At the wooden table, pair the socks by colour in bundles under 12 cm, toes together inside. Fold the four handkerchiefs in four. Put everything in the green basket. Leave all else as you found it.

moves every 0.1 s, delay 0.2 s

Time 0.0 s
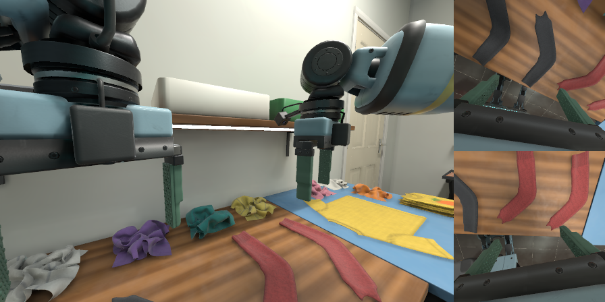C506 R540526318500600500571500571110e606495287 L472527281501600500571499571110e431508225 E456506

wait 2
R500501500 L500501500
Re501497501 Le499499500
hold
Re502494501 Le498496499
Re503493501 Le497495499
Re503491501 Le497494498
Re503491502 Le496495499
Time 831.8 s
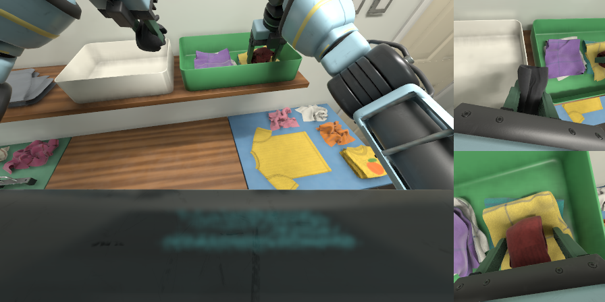C555 R530564399493594534598500519092e561537312 L452537367510583555599500483028e392533300 E500554

hold
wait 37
R500499500
R500496500 L501499500
R500492499 L503498501
R500488498 L506499502499499500500
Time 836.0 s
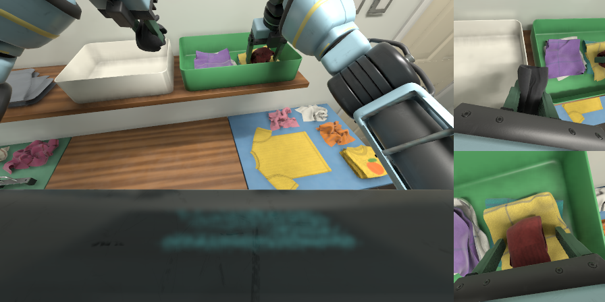C555 R530563399493594534598500519094e561536312 L452537367510583555599500483028e392533300 E500554

R500485497501500500500 L507500504499498501500
R500484497 L509500505499498501500
R501484497501501500500 L510500505
R501484496 L510500505499498500500
R501484496502500501500 L511500505498498500500
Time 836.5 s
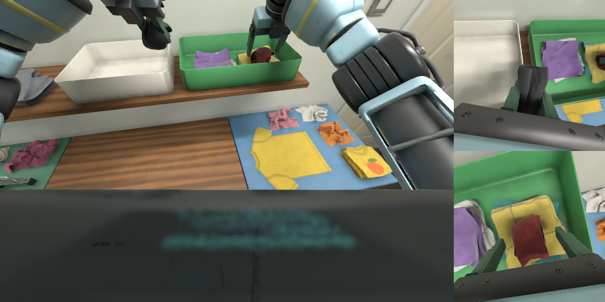C555 R530555398494593535598500518094e561532312 L456536369508584554599500486028e397532303 E500554

R502485495 L513500506498498500500
R503487495502500500500e511496499 L514501507499498500500
R502487495503500500500 L514501508499498500500
R502487495503500501500 L515501509499497500500
R502487494503500501500 L516501509499497500500
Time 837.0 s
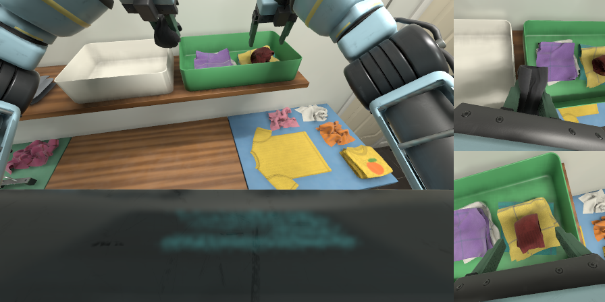C555 R531547395493592539598500518094e567530312 L463537372506586551599500490028e405530306 E500554

R504488494503500501500 L516501509498498500500
R504489494503500501500 L516502509498498500500
R505490494503500501500 L516502509499497501500
R505491493503500500500 L515502509499497501500
R505492492503500500500 L514502509498497500500
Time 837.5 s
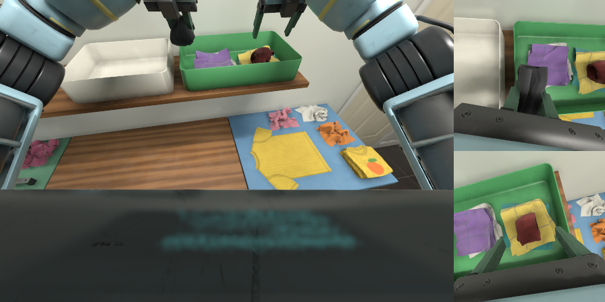C555 R533541391491589545598500518094e573531311 L472538377502587549600500495028e416528310 E500554

R505493490503500501500 L513504509498497499500
R506493489503499501500 L512505509498498500500
R508493488503500501500 L512506510498498500500
R509494487503500500500 L513507510498497500500
R510496486503500500500 L513509510498497500500
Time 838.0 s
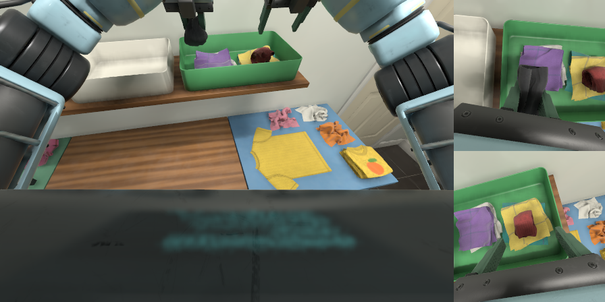C555 R536536386490586550598500518094e582534310 L479540382500589545600500500028e428526311 E500554

R511495485503500501500 L512510509498497500500
R511495485502500501500 L510512509498497500500
R510496486502500501500 L508512508497498500500
R509497488502500501500 L506513507497498500500
R509497489502500500500 L504513506
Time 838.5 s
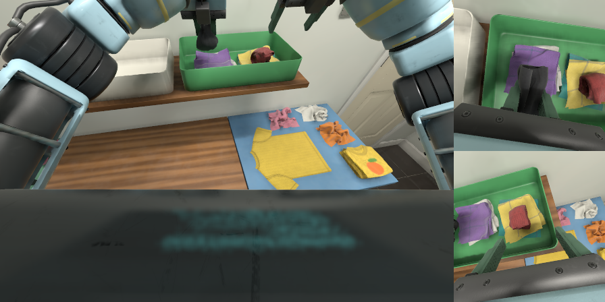C555 R542534378490583555598500518094e591537307 L485546388498591540600500505028e439526311 E500554

R507498489502500500500 L502514505498499500500
R506498490502500500500 L501515505
R507498491502500500500e513501494 L502517504498499499500
R507498492502500501500 L501518503498499499500
R506498493 L501516503
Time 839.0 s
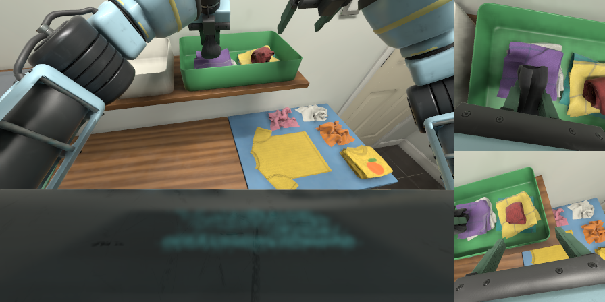C555 R546533372490580559598500518094e598539304 L487554390497593537600500508028e444528311 E500554

R504499494501499500500e510497494 L500514502499500500500
R503500496e510495494 L500511501
R503499497501500500500e508495495 L500507501499500500500
L500505501
hold
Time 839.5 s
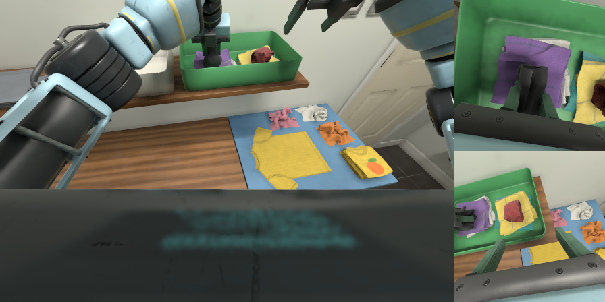C555 R549532369489579560598500519094e603538301 L487561391498594535600500508028e445532312 E500554

L500500500
hold
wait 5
L500501500
L500503500500500500507
L500504500
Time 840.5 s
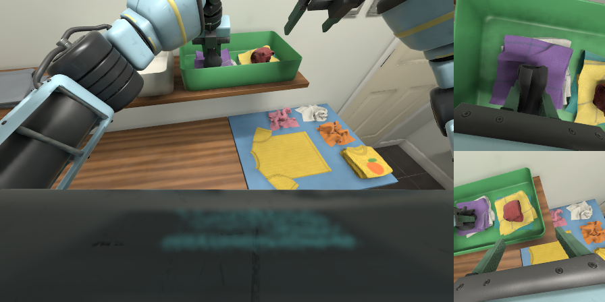C555 R549532369489579560598500519094e603538301 L487562392498594534600500508028e445532312 E500554

L500503500500500500511
L500502500
L500501500500499500510
hold
L500499500500500500510
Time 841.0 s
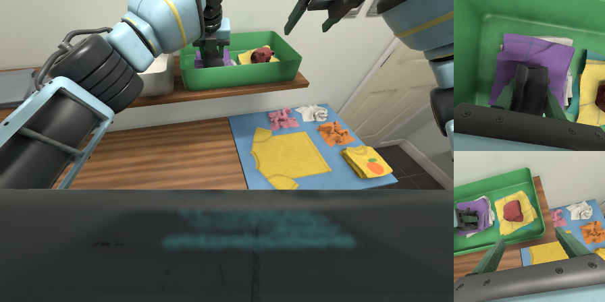C555 R549532369489579560598500519094e603538301 L487563392497594534600500509056e445533312 E500554

hold
L500499500500500500509
L500499500
L500498500500500500510
hold
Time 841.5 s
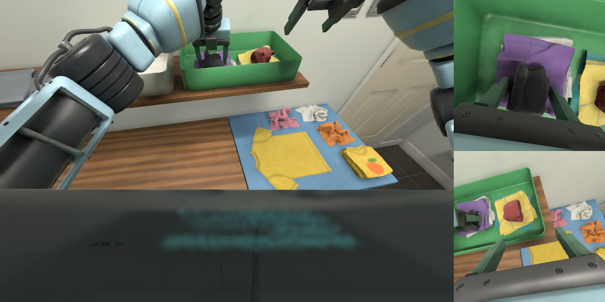C555 R549532369489579560598500519094e603538301 L487563392497594535600500509075e445532312 E500554

L500499500500500500508
L500499500
L500498500500500500506
L500497500
hold
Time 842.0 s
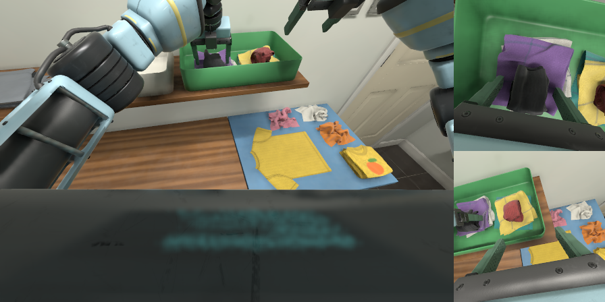C555 R549532369489579560598500519094e603538301 L487562392497594534600500509100e446532312 E500554

L500499500
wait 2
L500495499
L500490499
L501486498501500500500
L501484497
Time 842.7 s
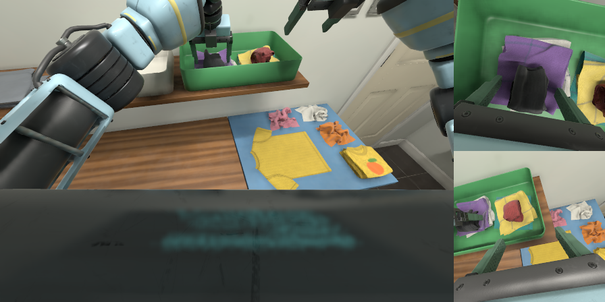C555 R549532369489579560598500519094e603538301 L487560391497594534600500509100e446530311 E500554

L500481497501501501500
L501479496502501501500e497487498
L501479495503500500500e494488499
L501480494503500500500
L502480493503501500500
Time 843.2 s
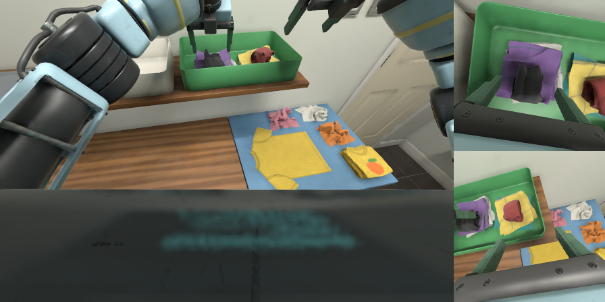C555 R549532369489579560598500519094e603538301 L487550389497593537600500508100e445525311 E500554

L503482493503502500500
L503482493503502500500
R500500500 L502485493503501501500
L502489494503501501500
L502493496502501500500
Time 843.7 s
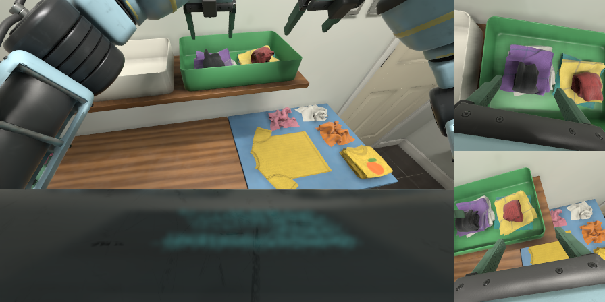C555 R549532369489579560598500519094e603538301 L488539386498590543600500506100e442521310 E500554

L501496498
hold
hold
hold
R501500497 L497498495501501500500
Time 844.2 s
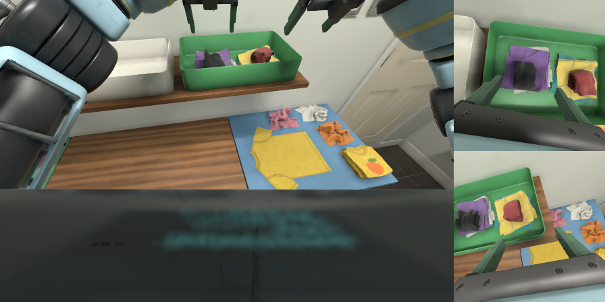C555 R549532369489579560598500519094e603538301 L489537384498589545600500505100e440521310 E500554

R503500494501500501500 L494496489502502500500
R505501492502500501500 L491495482503502500500
R506501490502500500500 L490494477504502500500
R507501488502500501500 L489493474504502500500e467503498
R508501488503500501500 L487493473504503500500e468501497
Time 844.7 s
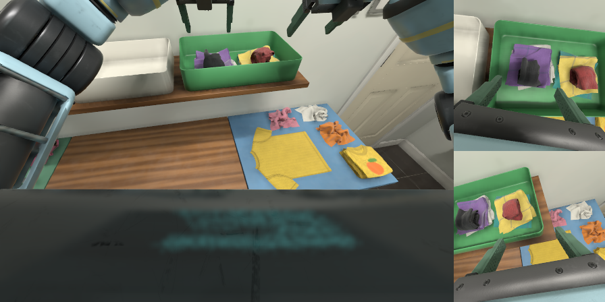C555 R551532366488577562598500519094e607539299 L485535377499587550600500502100e430523311 E500554

R508502488503500500500 L486495472504503500500e466497494
R507502488502500500500 L486496471505502500500e465490490
R506502489502500501500 L486497471504502500500e467488488
R506502489502500501500 L487499472503502500500e472495490
R507503489502500500500 L487501473504501500500e474498490
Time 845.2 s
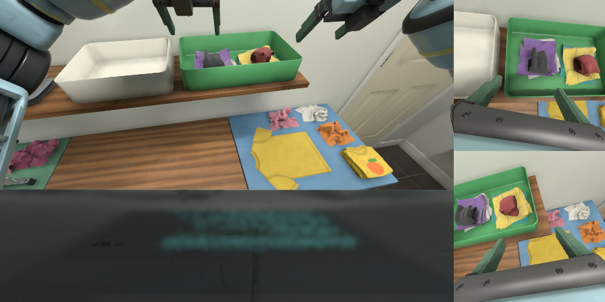C555 R555533359487574566598500518094e613542294 L478532361502582558600500497100e411520307 E500554

R507503490502500500500 L486500472504501500500e472493486
R507502490502500501500 L485500471504501500500e473493485
R506503490502500501500 L486502472504501500500e477499488
R505503491502500500500 L488503475503501500500e481502491
R505503493 L489502479503501500500e483501491
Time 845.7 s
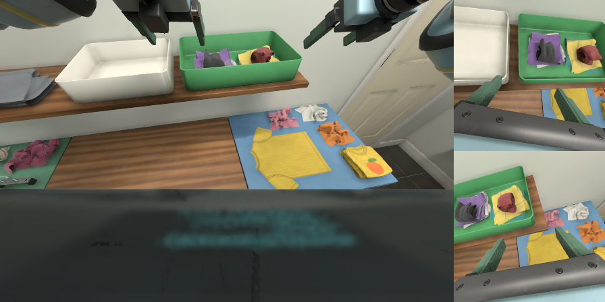C555 R559535354487571569598501518094e619545289 L470532346503577564600500495100e397519300 E500554

R504502495501500500500 L491502484e487499492
R502501497 L494502489501500500500e491496493
R501501498 L497502494
hold
hold
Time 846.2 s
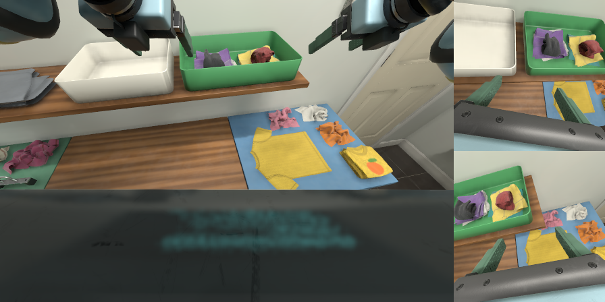C555 R560536351487570571598500518094e622546286 L466533338504574567600501494100e391518296 E500554

hold
hold
hold
hold
hold
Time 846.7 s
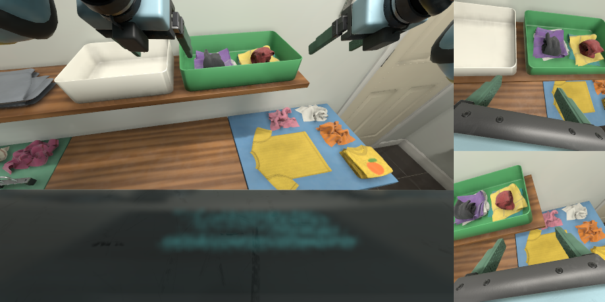C555 R560536350487570571598500518094e622546286 L466533338504574567600500494100e391518296 E500554

hold
hold
hold
hold
hold
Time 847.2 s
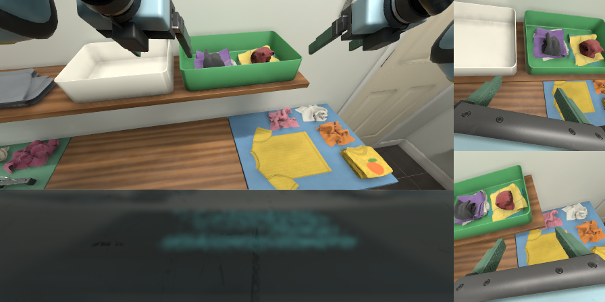C555 R560536350487570571598500518094e622546286 L466533338504574567600500494100e391518296 E500554

done
